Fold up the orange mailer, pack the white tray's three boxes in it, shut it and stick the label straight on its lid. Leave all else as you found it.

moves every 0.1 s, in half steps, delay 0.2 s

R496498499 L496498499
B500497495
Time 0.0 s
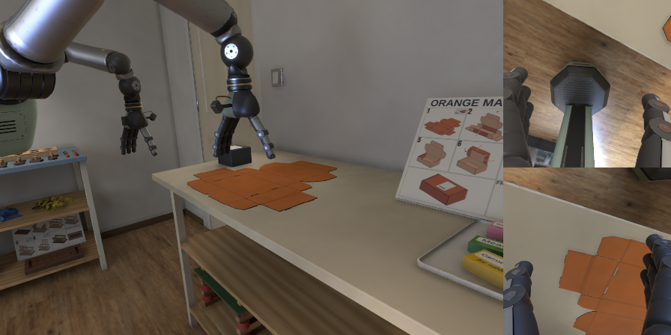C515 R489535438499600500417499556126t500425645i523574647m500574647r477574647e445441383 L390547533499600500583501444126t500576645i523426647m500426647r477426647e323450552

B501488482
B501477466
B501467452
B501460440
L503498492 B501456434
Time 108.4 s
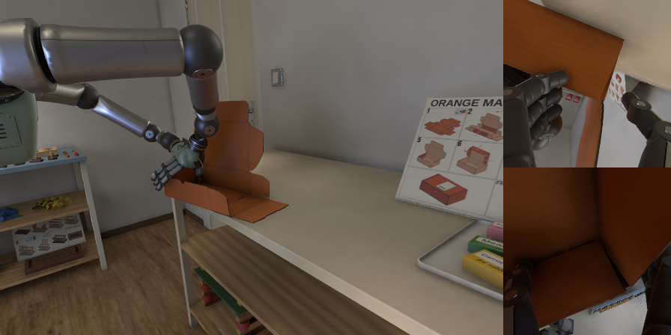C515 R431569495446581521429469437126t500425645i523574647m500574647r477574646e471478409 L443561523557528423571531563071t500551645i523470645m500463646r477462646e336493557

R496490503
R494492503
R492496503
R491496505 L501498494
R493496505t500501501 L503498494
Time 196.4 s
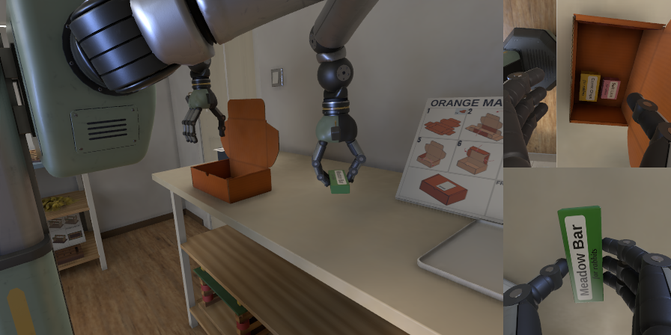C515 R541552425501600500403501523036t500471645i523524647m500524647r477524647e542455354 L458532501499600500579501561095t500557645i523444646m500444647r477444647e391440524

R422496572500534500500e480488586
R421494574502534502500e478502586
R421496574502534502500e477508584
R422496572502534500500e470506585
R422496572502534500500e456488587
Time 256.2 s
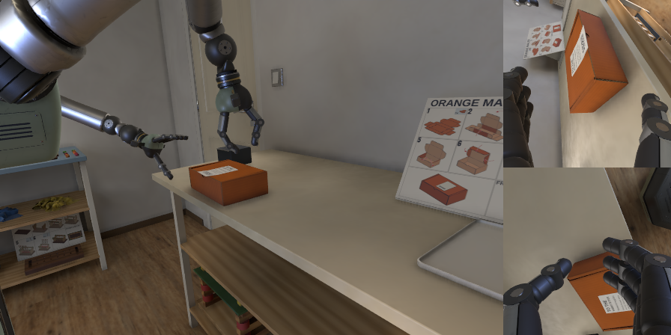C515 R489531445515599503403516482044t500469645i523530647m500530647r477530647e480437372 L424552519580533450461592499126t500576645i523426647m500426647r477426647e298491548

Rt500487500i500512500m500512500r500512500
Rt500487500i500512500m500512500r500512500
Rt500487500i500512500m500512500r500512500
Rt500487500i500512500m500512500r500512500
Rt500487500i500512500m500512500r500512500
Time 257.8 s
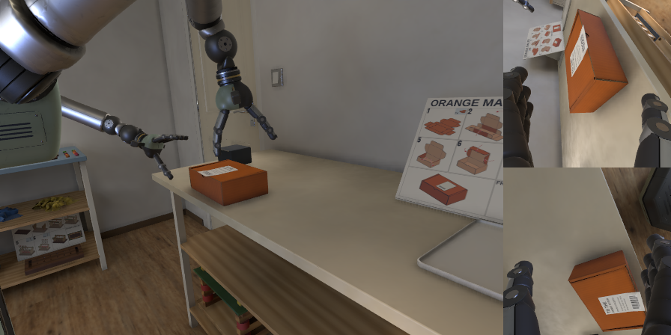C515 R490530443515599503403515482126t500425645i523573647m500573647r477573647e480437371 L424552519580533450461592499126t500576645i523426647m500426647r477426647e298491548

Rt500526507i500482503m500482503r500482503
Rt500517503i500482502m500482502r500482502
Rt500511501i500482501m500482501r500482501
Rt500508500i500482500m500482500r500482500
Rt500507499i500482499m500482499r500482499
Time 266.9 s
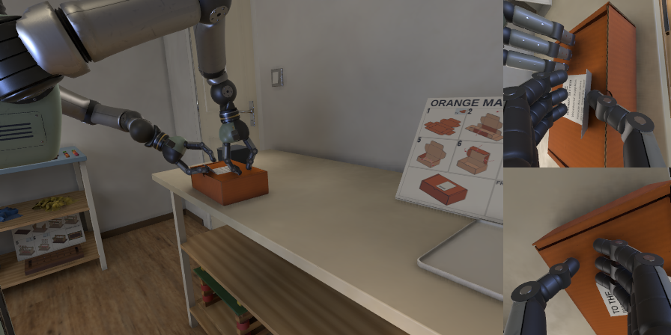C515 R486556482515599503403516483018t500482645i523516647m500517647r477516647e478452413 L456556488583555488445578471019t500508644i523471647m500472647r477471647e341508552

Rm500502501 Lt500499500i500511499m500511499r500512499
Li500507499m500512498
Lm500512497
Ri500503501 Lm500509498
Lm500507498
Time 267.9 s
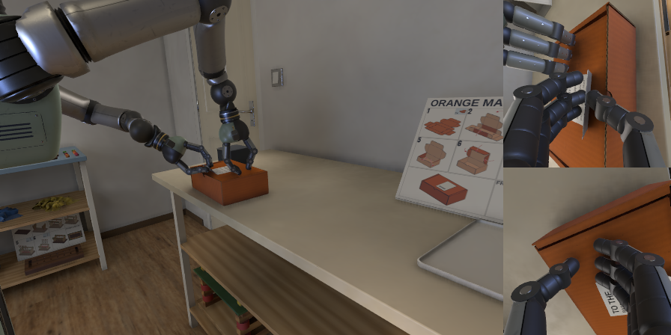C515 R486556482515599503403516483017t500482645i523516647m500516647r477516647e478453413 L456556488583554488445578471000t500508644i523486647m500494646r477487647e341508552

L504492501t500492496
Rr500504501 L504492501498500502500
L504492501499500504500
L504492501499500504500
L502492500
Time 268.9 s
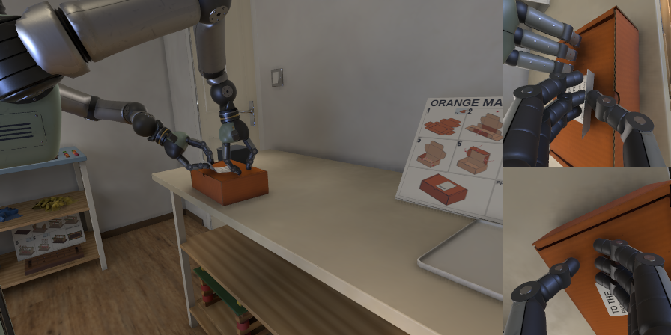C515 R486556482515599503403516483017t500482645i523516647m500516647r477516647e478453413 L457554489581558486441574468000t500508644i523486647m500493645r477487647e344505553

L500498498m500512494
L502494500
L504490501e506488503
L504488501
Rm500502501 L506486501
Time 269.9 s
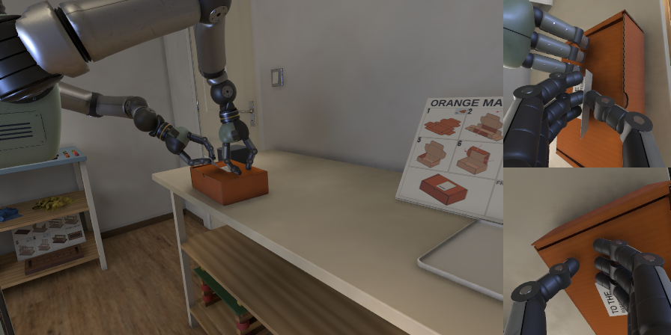C515 R486556482515599503403515483017t500482645i523516647m500516647r477516647e478452413 L459550490580558486441574468000t500506643i523486647m500492645r477487647e346502554

L504486501
L504488501
L504488501
hold
hold
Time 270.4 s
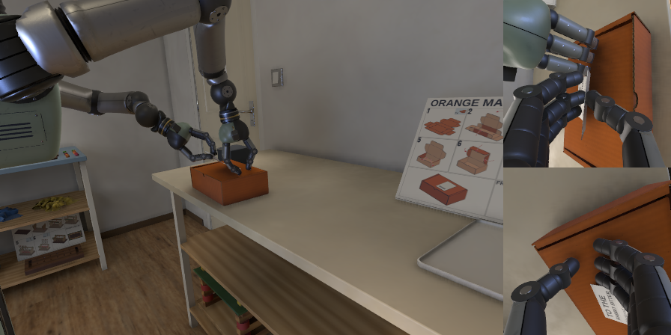C515 R486556482515599503403516482017t500482645i523516647m500516647r477516647e478452413 L460547491580558486441574468000t500506643i523486647m500493644r477487647e347500554

hold
R505488495
R513466496 L500498498502500498500
R535450507i500499500m500500499r500499500 L503494496506496489500
R550448515m500499499 L503492496511494479500
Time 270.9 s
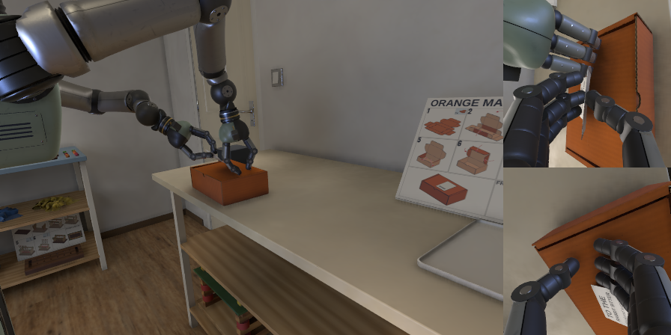C515 R486556482515599503403515482018t500482645i523517647m500517647r477518647e478452413 L461546491580558486441574468000t500506643i523486647m500493644r477487647e347499554

R537466511i500498499r500498499 L506494499513492476500
Rm500499500 L510498501515492476500
L512504502515492478500e494548485
L514506504513490478500e502548482
R498498498 L508504503508494485500e502534486
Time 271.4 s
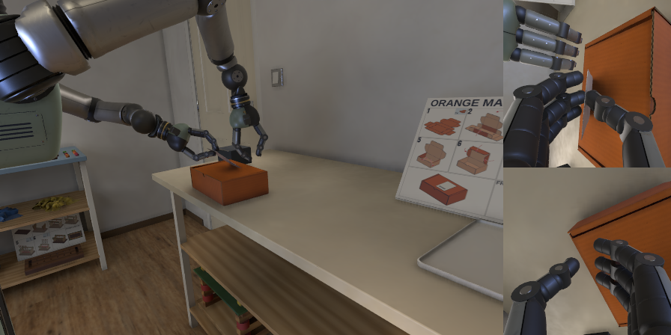C515 R495546484515599503403515482017t500482645i523516647m500517647r477516647e476448413 L463545491589545495456586474000t500506643i523486647m500493644r477487647e344508552

hold
hold
hold
R484502526 L495508495502500498500
R466506554 L491516493
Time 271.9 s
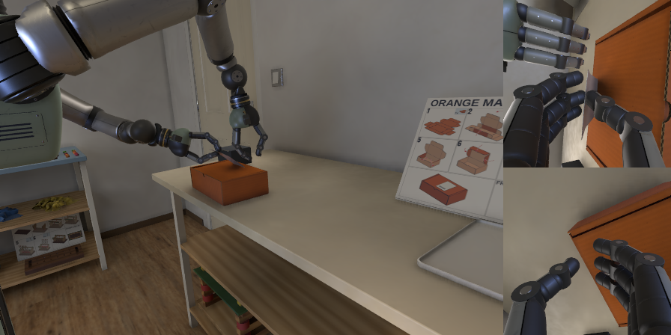C515 R494546484515599503403516482017t500482645i523516646m500516647r477516646e476449413 L465546492593535502466591477000t500506643i523487647m500493644r477487647e343514550

R455510563 L489520492
R454516558 L489520494500498498500
R458528543 L489520492
R464538527 L491518491
R480532513e487520524 L495510491
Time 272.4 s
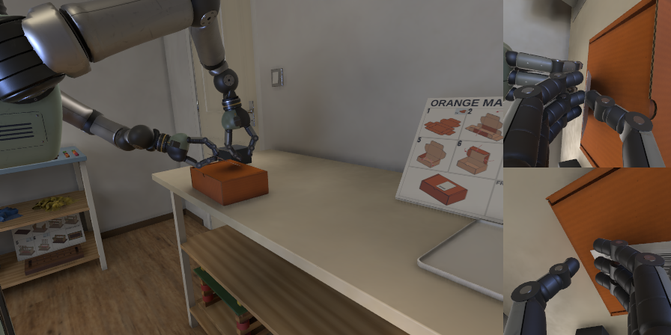C515 R486549497515599503403516482017t500482645i523516646m500516647r477516646e470452425 L463550491594534503467592478000t500506643i523487647m500493644r477487647e342518548

R494522503
R500514498
R501514496
R501512496
Ri500501501r500501501
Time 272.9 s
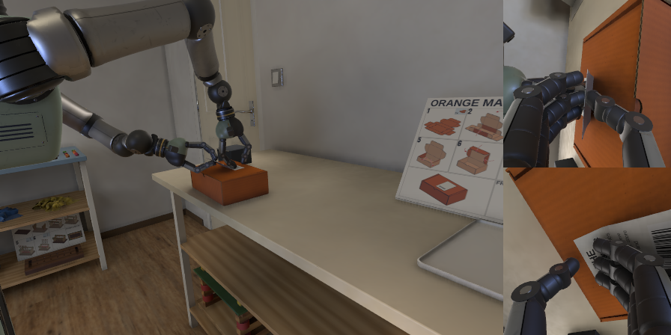C515 R482556502515599503403516482016t500482645i523515646m500515646r477516646e467457431 L462552490594534503467592478000t500506643i523487647m500493644r477487647e342520547

Rm500502501
Rr500502502
Ri500502502m500503502 Lt500500499m500502500
Ri500503502 Lt500500499m500501500
Rm500504502r500503502 L500496498t500501500m500499500
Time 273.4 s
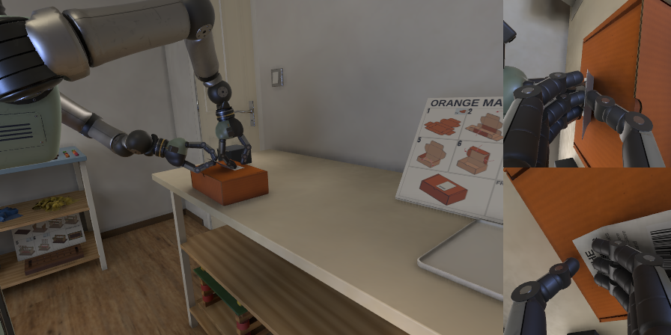C515 R481556502515599503403515482015t500482645i523515646m500514646r477515646e467457431 L462552490594534503467592478000t500506643i523487647m500493645r477487647e342520547

L500496498i500499500r500499500
Ri500503502 L500494498i500498500r500498500
Ri500504502m500505502r500503502 Lt500501500m500499500
L499494496t500503500i500496500m500497500r500496500
Rr500504502 Lt500510500i500494500m500492501r500494500
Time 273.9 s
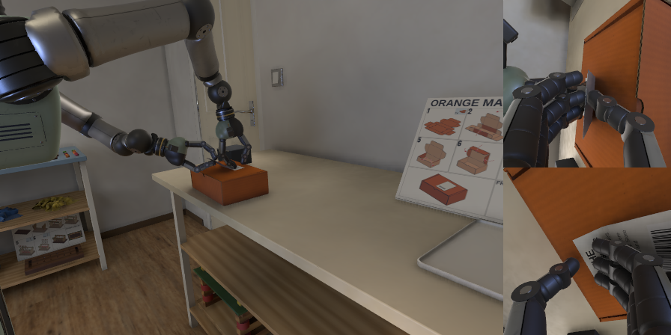C515 R481556502515599503403515482015t500482645i523515646m500515646r477515646e467457431 L462552490594534503467592478000t500508644i523486647m500492645r477486647e342520547

L497496494t500511500i500495500r500495500
Rm500505502 L495498493t500511500i500498500m500494501r500498500
L495500493500502500500t500509500i500501500
Ri500504502m500506502 L495500493m500498501r500501500
Rr500504502 L493500491
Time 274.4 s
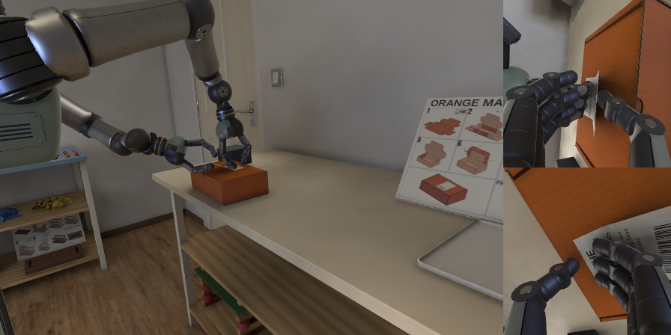C515 R482556502515599503403515482016t500482645i523515647m500515647r477515646e467457431 L461551490594534503467592478021t500522645i523481647m500484646r477481647e341520547

L493500491
Ri500505502 L493498491t500497499
Ri500504501 L491498491t500496499
L489498488t500494499
Ri500504501m500506501 L489500488t500494499
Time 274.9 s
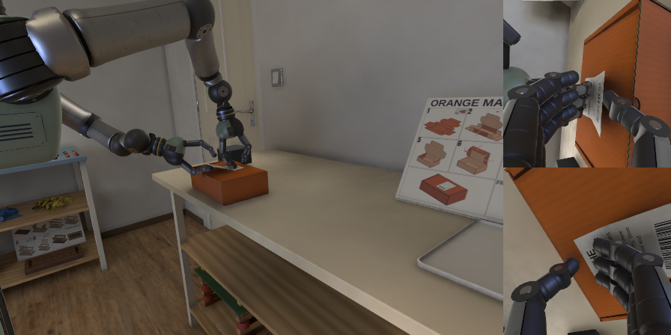C515 R482556502515599503403515482017t500482645i523516647m500516647r477516647e467457431 L460551490594534503468592479026t500526645i523482647m500482647r477482647e341521547

L489500488t500493499
Rm500505501 Lt500493499
Lt500493499
Lt500494498
Ri500503501 Lt500495498
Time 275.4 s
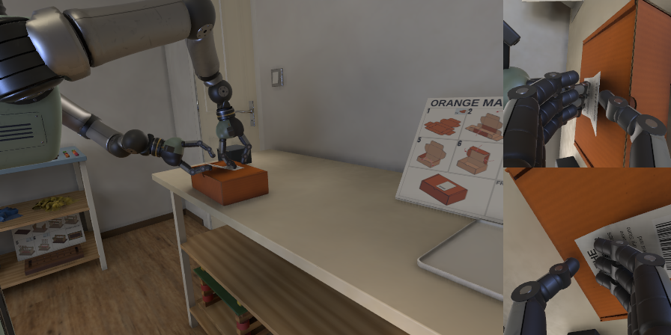C515 R482556502515599503403515482018t500482645i523517647m500517647r477517647e467457430 L459551489594534503468592479021t500521646i523482647m500482647r477482647e340521547

Rm500503501 Lt500495498
L495498493
Ri500502501r500502501 L493498493e502494502
L491498491
Rm500502501 L491498491t500499499
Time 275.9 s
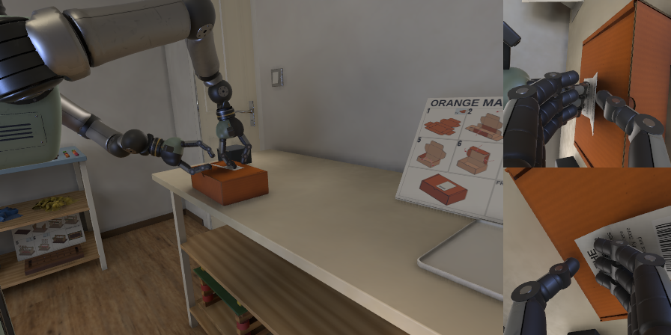C515 R482556502515599503403515482018t500482645i523517647m500517647r477517647e467457430 L459551489594534503467592478019t500519645i523482647m500482647r477482647e340521547

Rm500502502 L494502497t500502501
L496502497t500503501
L497500496t500503501
L497500496
L497500496
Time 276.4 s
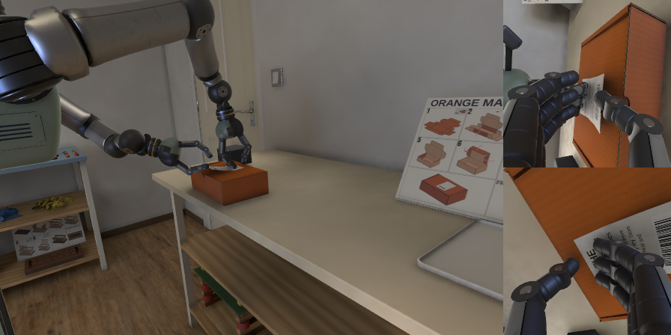C515 R481556502515599503403515482017t500482645i523516646m500516646r477516646e467457431 L457551487594534502467592478018t500518645i523482647m500482647r477482647e340521547

L497500496
hold
Rr500503502
hold
hold
hold
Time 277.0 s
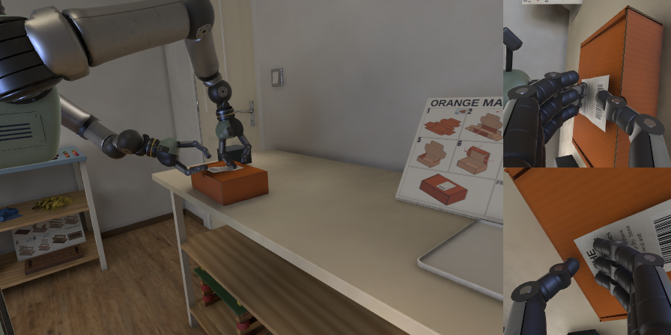C515 R481556502515599503403515482017t500482645i523516646m500516647r477516647e467457431 L456551487594534502467592478019t500519645i523482647m500482647r477482647e339522547

hold
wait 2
R501504496 L492500497500506500500
R502498498 L480500499502512500500
R507494505i500502501m500502501r500503501 L456500526502522498500
R513494512i500499500 L434500554500530498500
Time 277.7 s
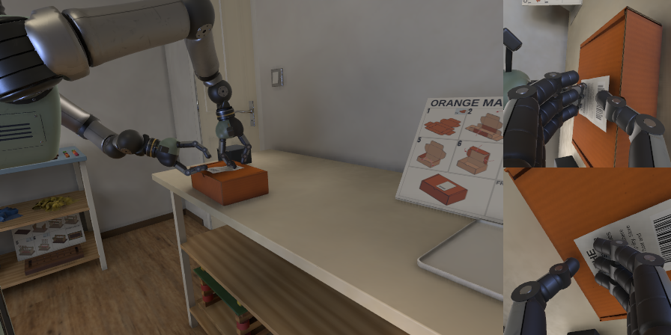C515 R482556502515599503403515482017t500482645i523517647m500517647r477516647e467457431 L455551486594534501467592479019t500519645i523482647m500482647r477482647e338521547

R509502509i500498499m500499499r500500499 L426500571500534500500
R502510500m500498499r500498499 L431502575500534502500
R501510494m500498499r500498499 L437504578500534502500
L439504579500534502500
R504500497 L439502581500534500500
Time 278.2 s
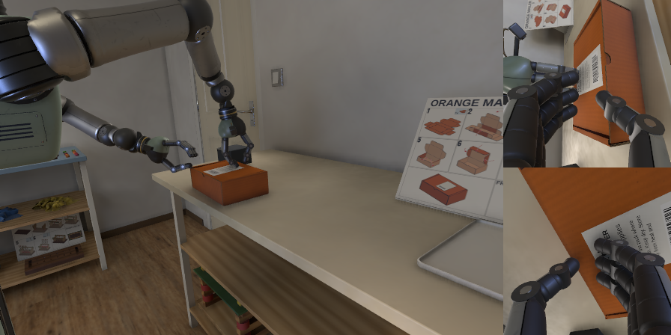C515 R483556504515599503403516482017t500482645i523516647m500516647r477516647e466458433 L438552503590534474463592490019t500519645i523482647m500482647r477482647e307497551

R499492492 L443502575500532500500
R471492474 L463500548500520500500
R449496457 L488498513500508500500
R462504465
R488510486
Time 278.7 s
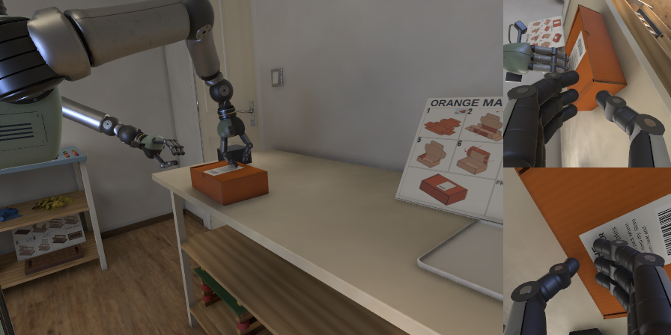C515 R481555502515599503403516482017t500482645i523516646m500516647r477516647e467456430 L425553520581534453461592498019t500519645i523482647m500482647r477482647e297490548

R496512497
R500506500
R500498500
R496490497
R475492491
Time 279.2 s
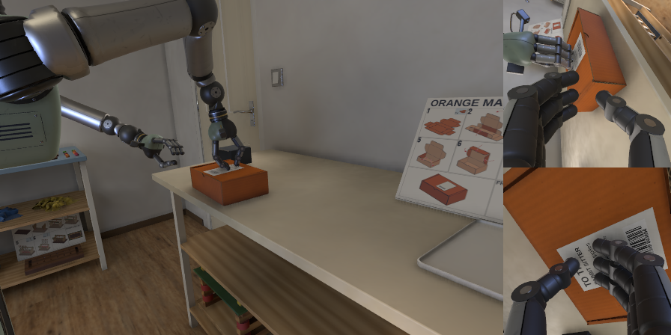C515 R476556498516599503403516482016t500482645i523515646m500515646r477515646e469456428 L424553519581534452461592499019t500519645i523482647m500482647r477482647e298491548

R454496484
R463504487e495498505
R487510494e495502507 L498498498
R498512498
R502506498
